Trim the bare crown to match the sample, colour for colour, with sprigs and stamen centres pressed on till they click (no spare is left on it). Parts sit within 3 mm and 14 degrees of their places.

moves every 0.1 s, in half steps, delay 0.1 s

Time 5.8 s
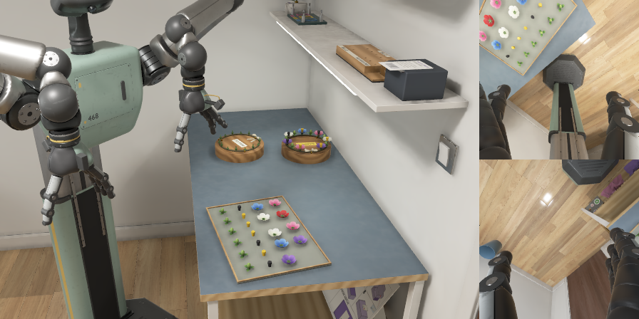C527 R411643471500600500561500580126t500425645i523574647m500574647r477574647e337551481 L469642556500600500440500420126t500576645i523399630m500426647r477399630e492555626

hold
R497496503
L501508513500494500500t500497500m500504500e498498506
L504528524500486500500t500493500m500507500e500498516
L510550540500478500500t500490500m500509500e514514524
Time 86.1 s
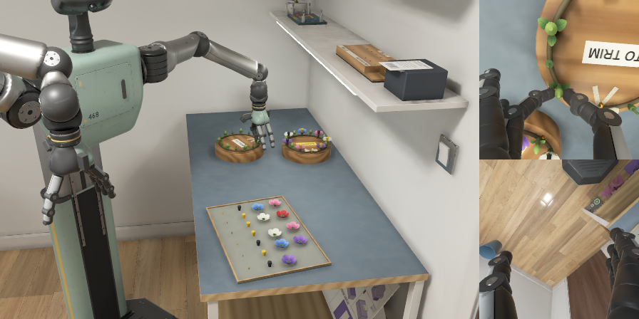C527 R411643471500600500561500580126t500425645i523574647m500574647r477574647e338551480 L522722730501600500449501586009t500514644i523417644m500487646r477422645e458613716

L498456483t500502500i500498499m500499499
L504464464t500507501i500492495m500494500r500489494
L512480433500498500500t500511501i500483488m500490501r500486492
L517496407t500513501i500487491m500488501r500484490
L519504397500498500500t500514501m500487501r500487491
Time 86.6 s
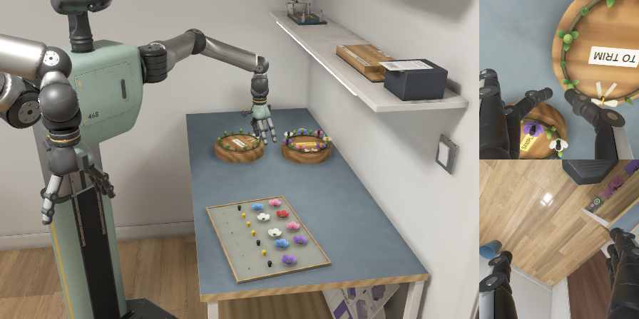C527 R411643471500600500561500580126t500425645i523574647m500574647r477574647e338551480 L523713721501600500448501586018t500518644i523412640m500482646r477414641e455610717

L519504397i500495496r500490493e532514490
L517504397498498499500i500496497r500493494
L517506399i500496497
L517506399500498500500i500496497r500499499
L517506397i500496496
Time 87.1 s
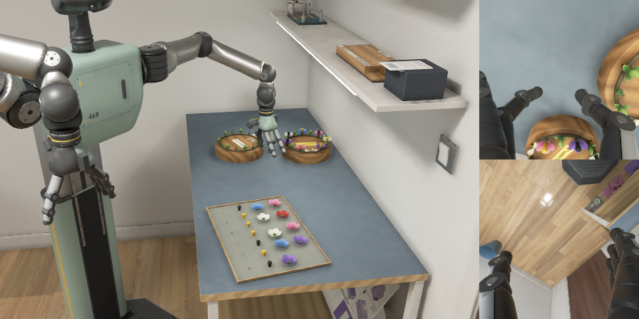C527 R411643471500600500561500580126t500425645i523574647m500574647r477574647e338551480 L528715693501600499447501585044t500531645i523403635m500470647r477400632e464613714

L517506397i500496496r500497498
L517506397498498499500i500496496r500496496
L517506397r500498498
L517506399
L517504399500498500500
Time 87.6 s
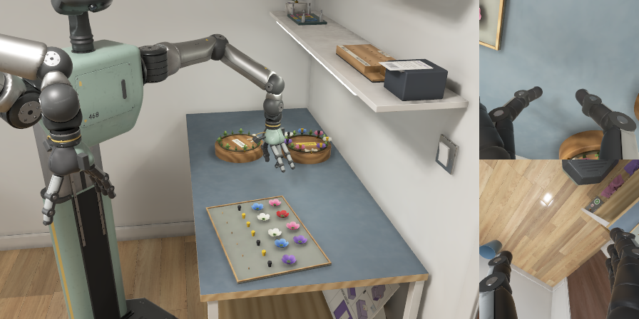C527 R411643471500600500561500580126t500425645i523574647m500574647r477574647e338551480 L533717664501600499445501584045t500532645i523398630m500469647r477398629e479613704

L517504399
L519506397
L519506397498498499500e560500429
L517504397e555498426
L519504399e555502417
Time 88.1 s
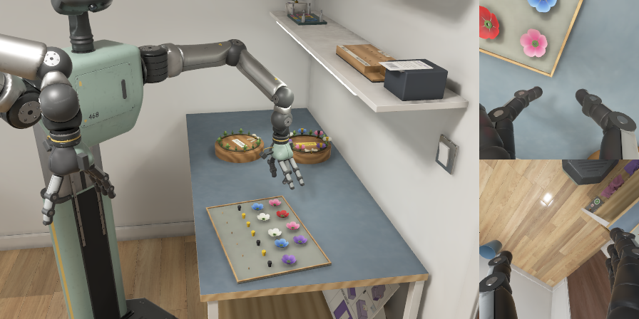C527 R411643471500600500561500580126t500425645i523574647m500574647r477574647e338551480 L538720636501600499444501583045t500532645i523398629m500469647r477398629e496614687

L516506401500498500500
L519504399
L517506397
L517506397499498498500
L519504397
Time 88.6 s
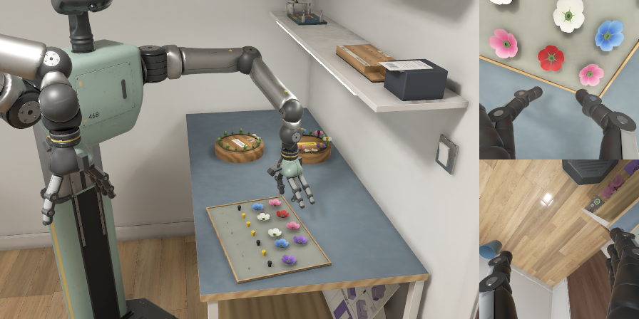C527 R411643471500600500561500580126t500425645i523574647m500574647r477574647e337551480 L543722607500600499443501582045t500532645i523398629m500469647r477398629e508616663

L519504399
L517506399500498500500
L517506399e508510386
L517506407
L515506419499498498500
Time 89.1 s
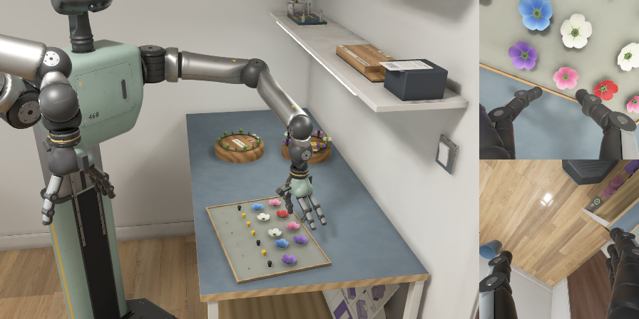C527 R411643471500600500561500580126t500425645i523574647m500574647r477574647e337551480 L548724578500600499441501581045t500532645i523398629m500469647r477398629e513619635

L509514442
L505518466
L501512488
L500504500
hold
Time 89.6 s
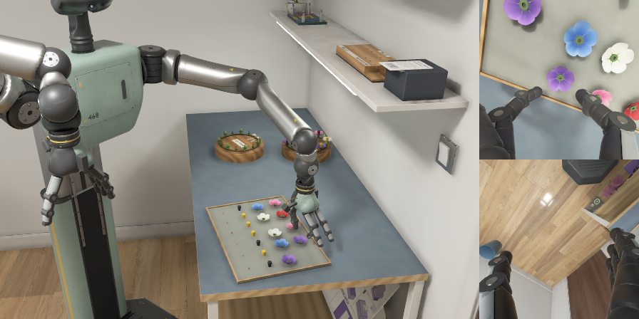C527 R411643471500600500561500580126t500425645i523574647m500574647r477574647e337551480 L551728564501600499441501580045t500532645i523398629m500469647r477398629e511623619

hold
hold
hold
hold
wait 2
L499522504
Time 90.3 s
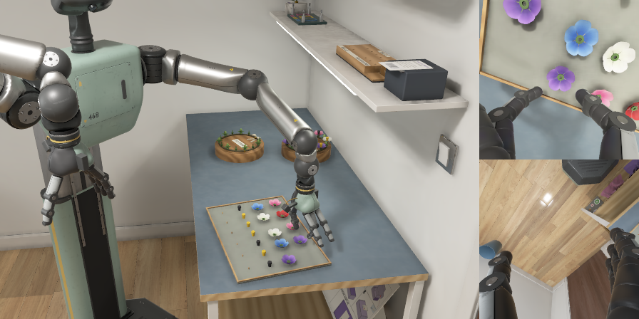C527 R411643471500600500561500580126t500425645i523574647m500574647r477574647e337551480 L551728564501600499441502580045t500532645i523398629m500469647r477398629e511623619

L499544504500502500500
L497538503
L499516502
hold
hold
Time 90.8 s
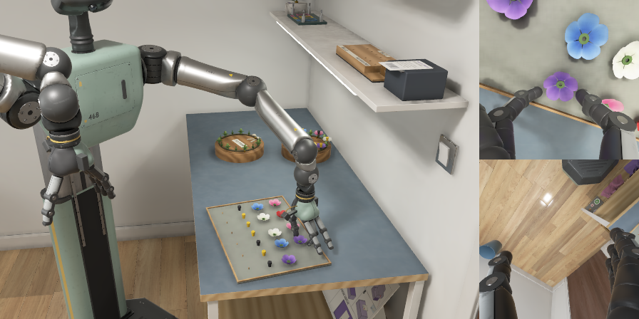C527 R411643471500600500561500580126t500425645i523574647m500574647r477574647e337551480 L551735564501600499441501581045t500532645i523398629m500469647r477398629e509628617

L498498501
hold
hold
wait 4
L498496501
hold
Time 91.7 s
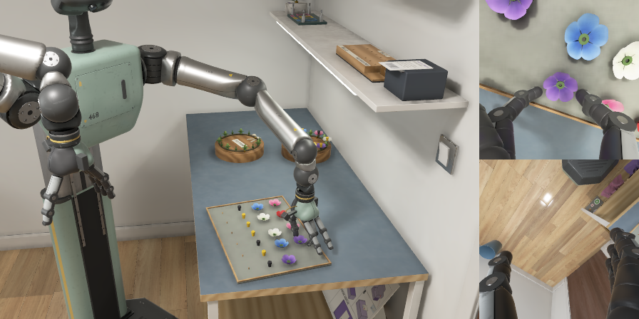C527 R411643471500600500561500580126t500425645i523574647m500574647r477574647e337551480 L551735564501600499441502581045t500532645i523398629m500469647r477398629e509628617

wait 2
Lt500496500m500504500
Lt500494500m500507500
Lm500505500
Lt500494500m500505500
Lt500494500m500505500
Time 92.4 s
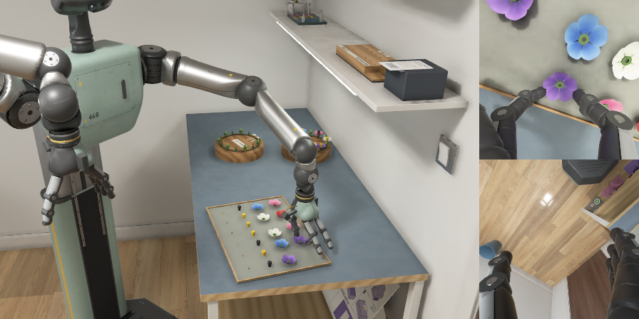C527 R411643471500600500561500580126t500425645i523574647m500574647r477574647e337551480 L551735564501600499441502581035t500527645i523398629m500474647r477398629e509628617

Lt500499499i500501501m500502499r500501501
Li500502502r500502502
Lr500503502
Li500502502
Li500502502r500502501
hold
